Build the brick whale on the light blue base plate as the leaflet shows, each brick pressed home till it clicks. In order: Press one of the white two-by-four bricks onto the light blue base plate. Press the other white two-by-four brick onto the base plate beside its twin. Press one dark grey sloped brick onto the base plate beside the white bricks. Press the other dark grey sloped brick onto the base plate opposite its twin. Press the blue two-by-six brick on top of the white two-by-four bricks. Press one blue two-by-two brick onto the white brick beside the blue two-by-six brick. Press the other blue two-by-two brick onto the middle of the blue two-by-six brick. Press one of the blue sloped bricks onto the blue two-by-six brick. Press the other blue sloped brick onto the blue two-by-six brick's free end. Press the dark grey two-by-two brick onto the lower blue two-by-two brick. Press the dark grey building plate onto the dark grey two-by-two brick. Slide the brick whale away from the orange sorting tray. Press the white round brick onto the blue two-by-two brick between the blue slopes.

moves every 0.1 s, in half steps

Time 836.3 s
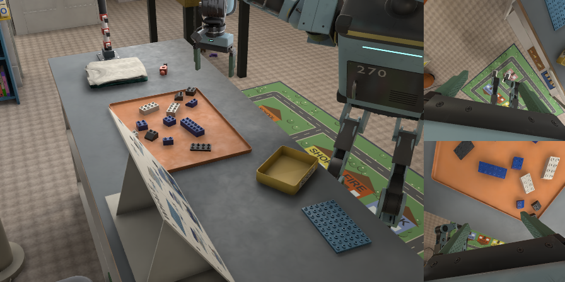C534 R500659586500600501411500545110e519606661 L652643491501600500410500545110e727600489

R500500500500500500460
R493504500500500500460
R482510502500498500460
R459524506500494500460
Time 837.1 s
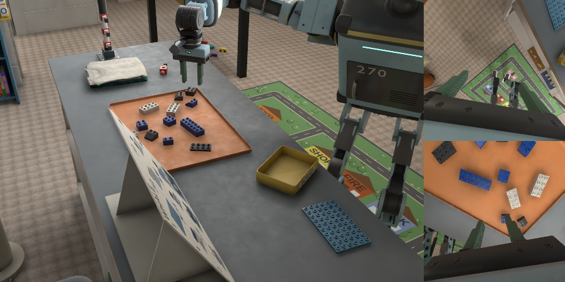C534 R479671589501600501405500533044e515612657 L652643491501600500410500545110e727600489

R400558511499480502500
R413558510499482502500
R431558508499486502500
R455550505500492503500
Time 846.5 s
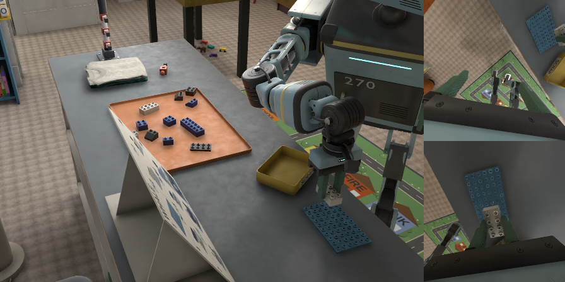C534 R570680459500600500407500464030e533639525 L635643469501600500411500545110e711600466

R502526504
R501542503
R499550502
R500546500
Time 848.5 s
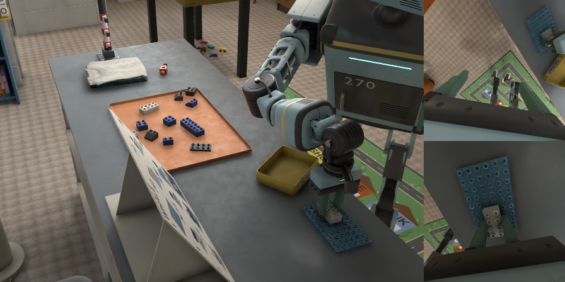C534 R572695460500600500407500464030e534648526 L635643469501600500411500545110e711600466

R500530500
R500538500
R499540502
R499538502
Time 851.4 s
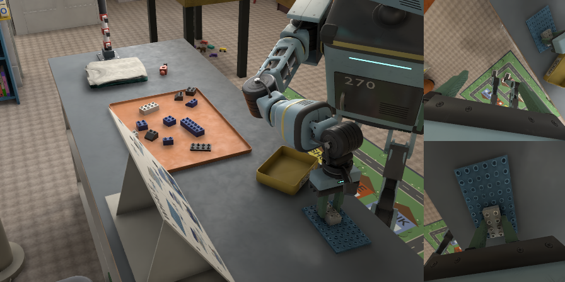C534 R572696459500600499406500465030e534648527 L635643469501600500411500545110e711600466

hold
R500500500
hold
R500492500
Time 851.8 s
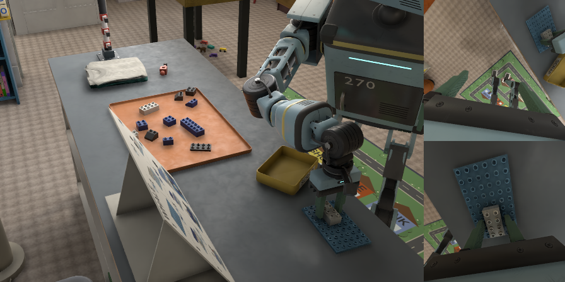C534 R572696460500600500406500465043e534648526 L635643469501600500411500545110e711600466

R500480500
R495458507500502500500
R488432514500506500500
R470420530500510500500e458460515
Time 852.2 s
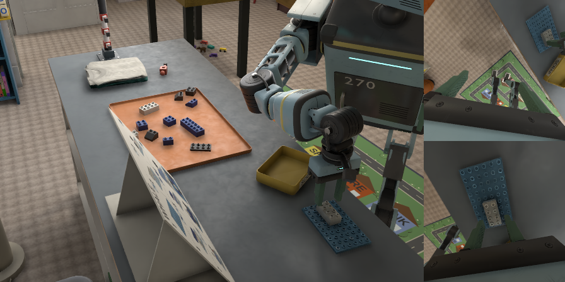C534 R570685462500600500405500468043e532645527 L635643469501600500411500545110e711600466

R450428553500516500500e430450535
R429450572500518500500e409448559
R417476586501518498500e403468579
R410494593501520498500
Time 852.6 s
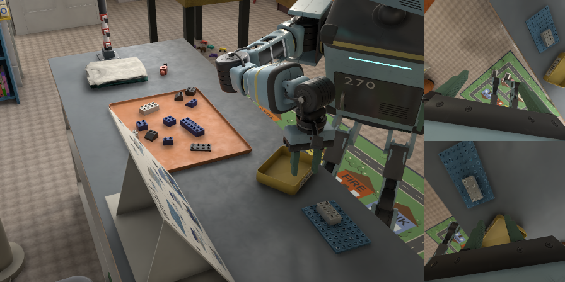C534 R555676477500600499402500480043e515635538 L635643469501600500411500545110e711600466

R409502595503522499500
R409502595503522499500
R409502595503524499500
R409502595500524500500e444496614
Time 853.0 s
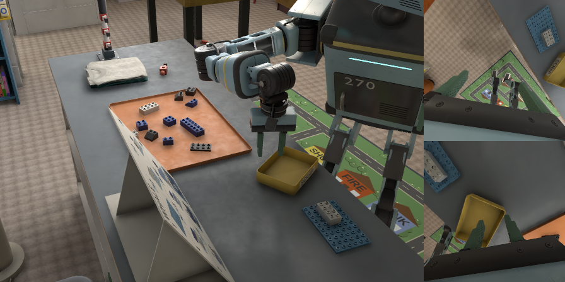C534 R535676497500600500400500497043e499637560 L635643469500600500411500545110e711600466

R409500595500526500500
R410502593502526501500
R410502593502526501500
R410500593501526498500
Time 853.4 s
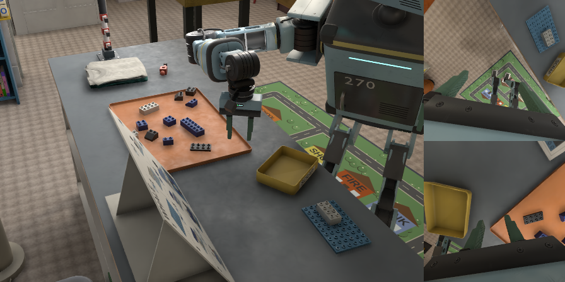C534 R516676518500600500401500516043e490636586 L635643469501600500411500545110e711600466

R410500593501526498500
R410500593502526501500
R411500592502528501500
R411500592500526500500
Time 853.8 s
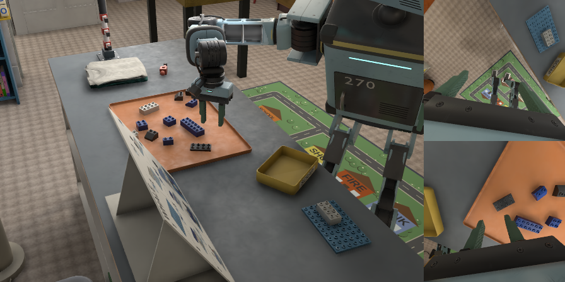C534 R497676538500600500407500536043e490632611 L635643469501600500411500545110e711600466

R408500592500526500500
R408500592500526500500
R410500593500524500500
R411500592500524500500
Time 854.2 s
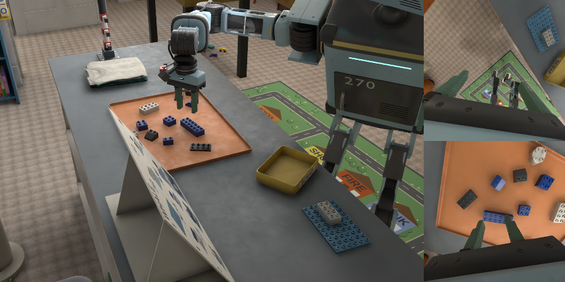C534 R477676558501600500415501552043e496627631 L635643469501600500411500545110e711600466

R411500592502522501500
R411500592502522501500e523488545
R410500593500520500500
R409502591499518502500
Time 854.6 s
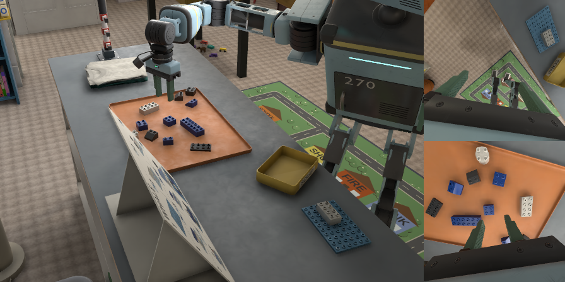C534 R457676578501600500424501565043e501623640 L635643469500600500411500545110e711600466

R412510590502516501500
R424522576502514501500
R447542553500510500500
R470548530501508503500
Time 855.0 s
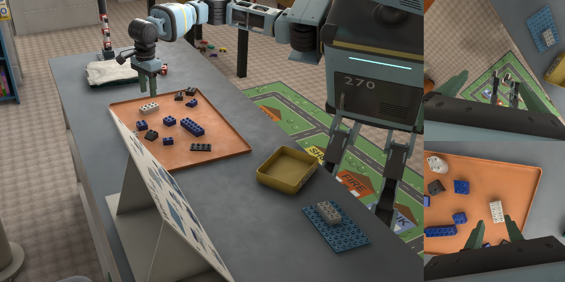C534 R444683592501600500430501572043e502622642 L635643469501600500411500545110e711600466

R488540511
R498524503
R501510498500500500500
hold
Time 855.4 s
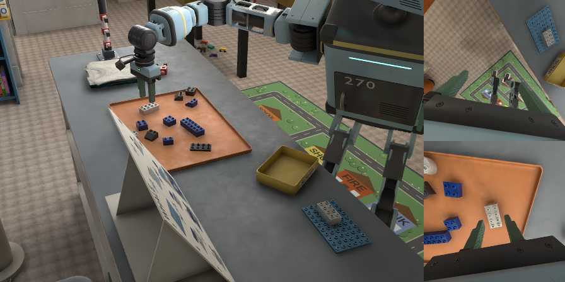C534 R443687593500600500431500573043e502622642 L635643469501600500411500545110e711600466

hold
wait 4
R500510500
R502522501
R504532501
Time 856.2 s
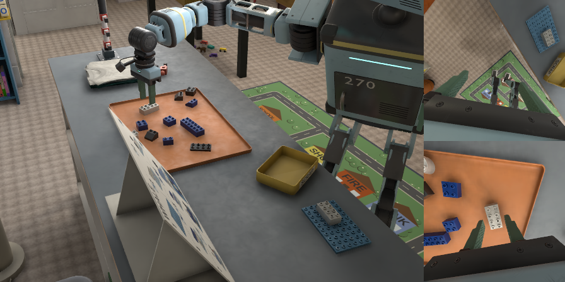C534 R443689593500600500431500573043e502623642 L635643469501600500411500545110e711600466

R503536499
R502532501
R500524500
R500516500
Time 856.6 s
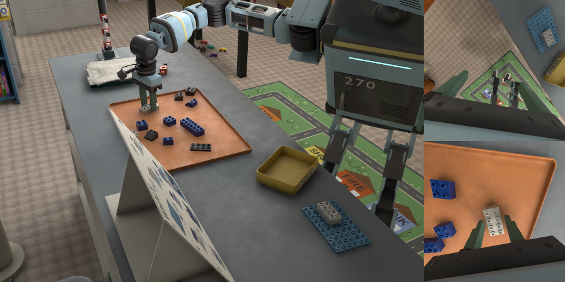C534 R443696593500600500431500573043e501623641 L635643469501600500411500545110e711600466

R500508500
R500502500
hold
R500500500500500500460
R500500500500500500460
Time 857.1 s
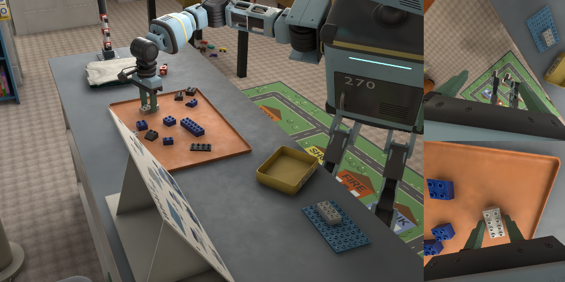C534 R443697593500600500431500573043e501623641 L635643469501600500411500545110e711600466

R500500500500500500460
R500500500500500500469
hold
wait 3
R500488500
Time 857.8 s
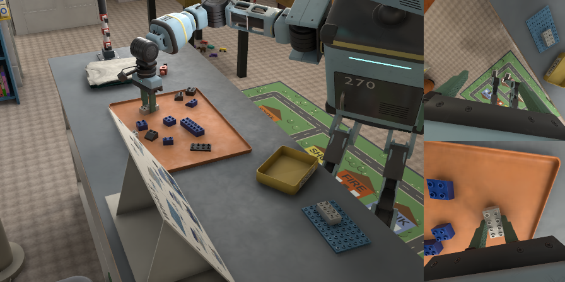C534 R443697593500600500431500573030e501623641 L635643469501600500411500545110e711600466

R501472498
R506446495500498500500e504500508
R516428484500494500500e504500508
R532424464500490500500e502500504
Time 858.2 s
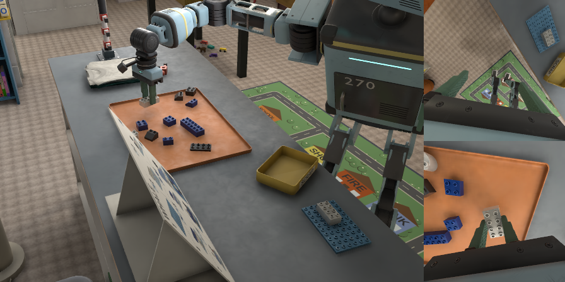C534 R445687591500600500430500571030e502623643 L635643469501600500411500545110e711600466

R550434444501486498500
R567458427501484498500
R577480415500484500500
R583494407498484499500
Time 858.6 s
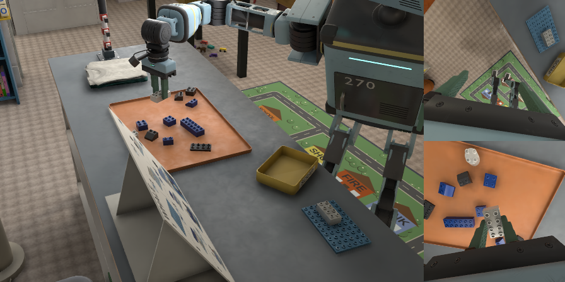C534 R458677577499600500423499563030e501623641 L635643469501600500411500545110e711600466

R583500407499484497500
R585502408501482498500
R583502407500480500500
R582500408498478499500
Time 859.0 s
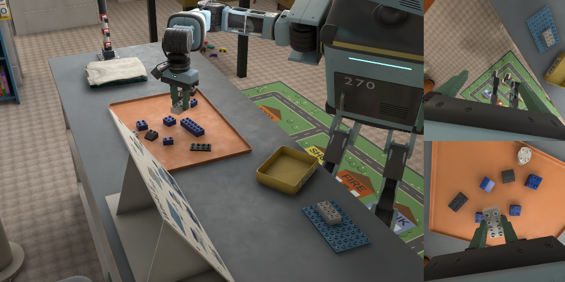C534 R476677557500600501415499553030e496627631 L635643469501600500411500545110e711600466

R583500407498478499500
R584500409500478500500e474522417
R583500407500478500500e478520408
R583498407500476500500e483520397
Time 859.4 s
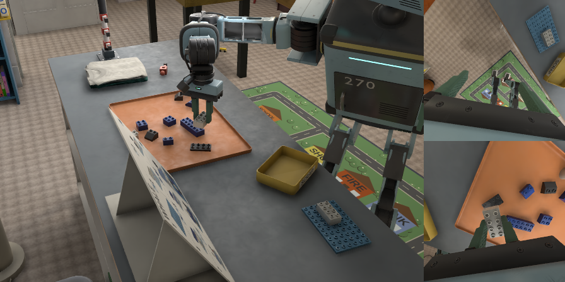C534 R494676537500600500407500538030e491632613 L635643469501600500411500545110e711600466

R582500408500476500500e490522394
R582500408498476499500e498520390
R582502408498478499500e506518388
R583500407500478500500e514514384
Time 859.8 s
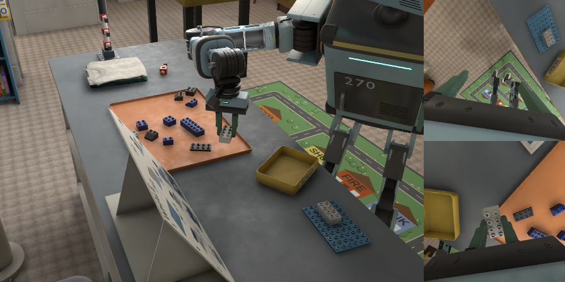C534 R512677517500600500402500521030e490636590 L635643469501600500411501545110e711600466

R583498407500476500500e523512385
R584500409500476500500e532508386
R583500407498478499500e541502387
R583500407498478499500
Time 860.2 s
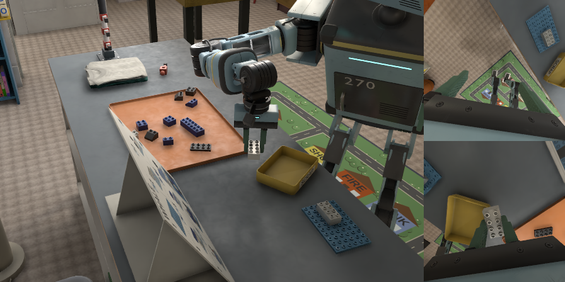C534 R530677497500600500400500504030e496638565 L635643469501600500411501545110e711600466

R582500408498478499500
R583500407500478500500
R583500407500480500500
R582500408497480501500
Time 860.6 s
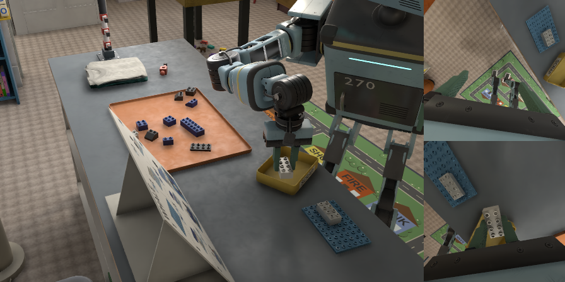C534 R547677477500600501401500488030e511637542 L635643469501600500411501545110e711600466

R584500409497480501500e585482418
R582500408498482499500e595478422
R583500407498484499500e606478427
R577508412498486499500
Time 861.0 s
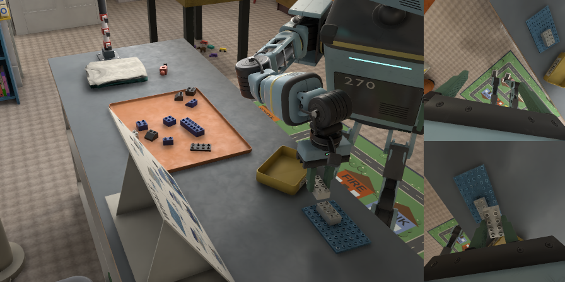C534 R565677457501600501403501475030e531634525 L635643469501600500411501545110e711600466

R571516420497488501500
R556536436499490502500
R538556455499490502500
R518560474
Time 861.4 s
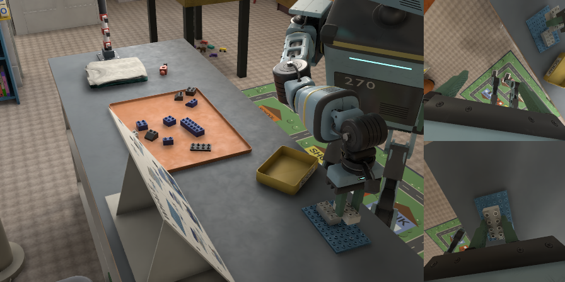C534 R578683444500600501406500466030e554633516 L635643469501600500411500545110e711600466

R506552487498498499500
R499540494
R498532499
R500518500
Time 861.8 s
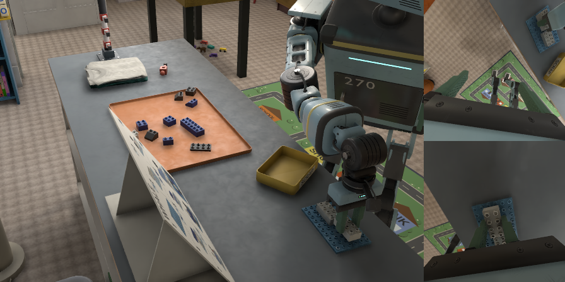C534 R579693442500600500406500465030e557638516 L635643469501600500411500545110e711600466

R499508502
hold
hold
hold
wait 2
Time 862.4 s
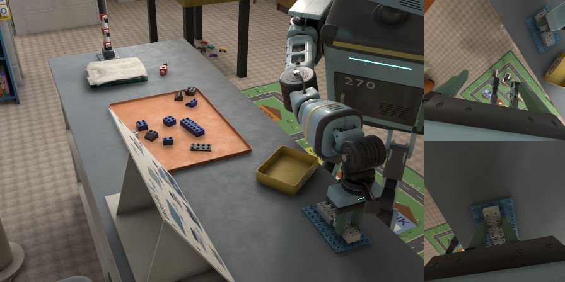C534 R579694442500600500406500465030e557638516 L635643469501600500411500545110e711600466

R497502508500498500500
R493504514
R494506513
R497504505
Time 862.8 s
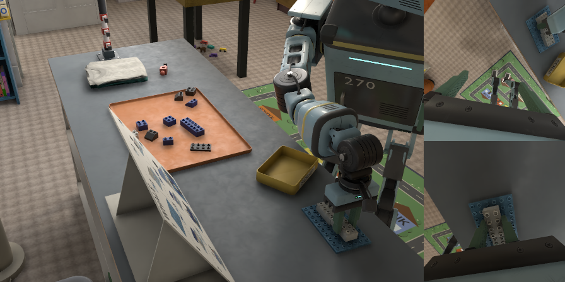C534 R578694444500600500407500464030e553640517 L635643469501600500411500545110e711600466

R499506502
R500508500
R500514500
R500520500
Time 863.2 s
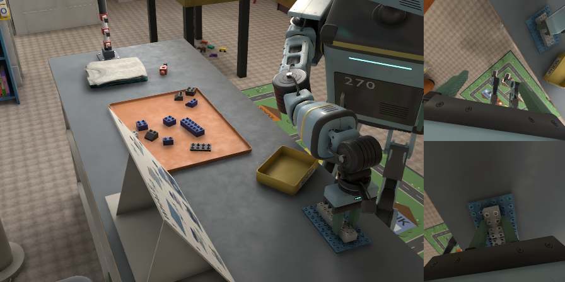C534 R578695444500600500407500465030e552640518 L635643469501600500411500545110e711600466

R500530500
R499538502
R499538502
R499530502
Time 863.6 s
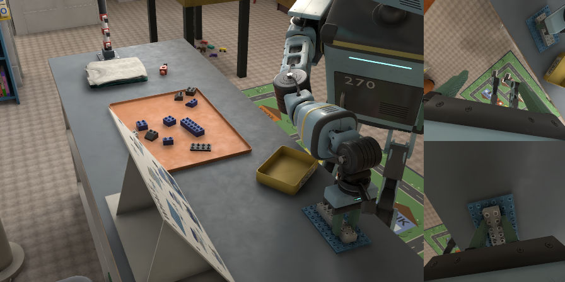C534 R578696444500600499407500464030e553641518 L635643470501600500411500545110e711600466

R499518502
R500506500
R500502500
hold
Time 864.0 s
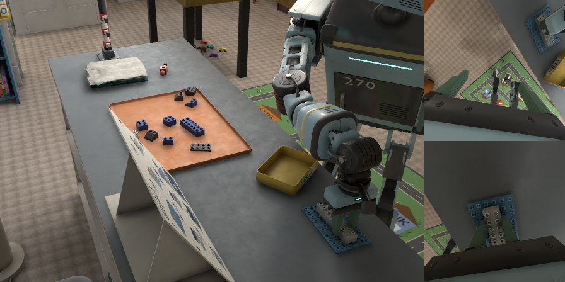C534 R578696444500600499407500464030e552641518 L635643469501600500411500545110e711600466

R501502503
hold
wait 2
R499502502503500499513
hold
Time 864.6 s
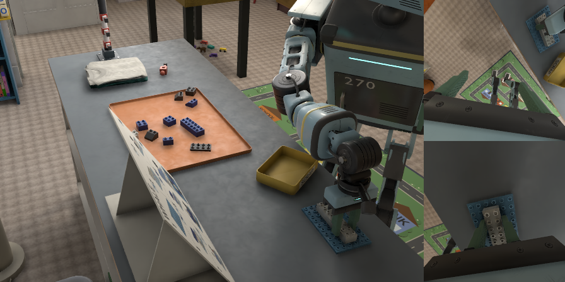C534 R577696445500600500407500464040e552641518 L635643469501600500411500545110e711600466

hold
R500500500500500500500
R500494500e496490499
R500482500
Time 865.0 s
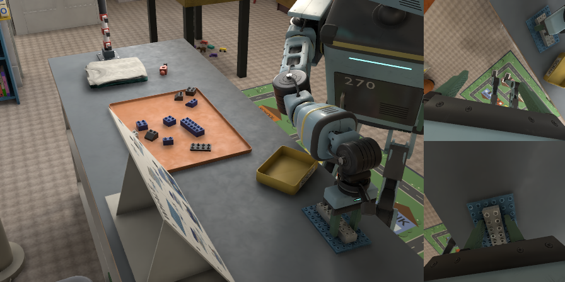C534 R578696445500600500407500464043e552640518 L635643469501600500411500545110e711600466

R495460504500502500500
R489436509500504500500
R473424522500508500500
R451426539500514500500
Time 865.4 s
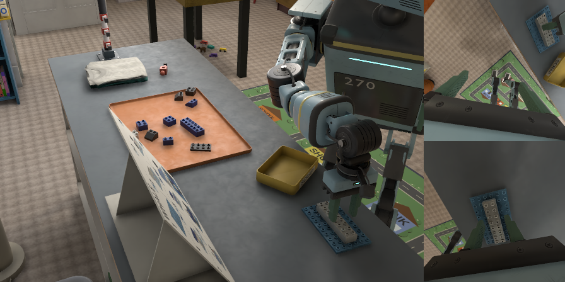C534 R575684447500600500405500467043e547635519 L635643469501600500411500545110e711600466

R429444558500516500500
R413470571500516500500e390496555
R404490580501518498500
R403498582501520498500
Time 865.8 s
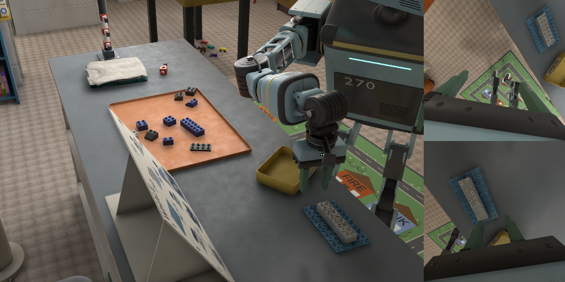C534 R558676461500600499402500480043e524634530 L635643469500600500411500545110e711600466

R402502581503520499500
R402502581502520501500
R402502581502522501500e426502587
R402502583501524498500
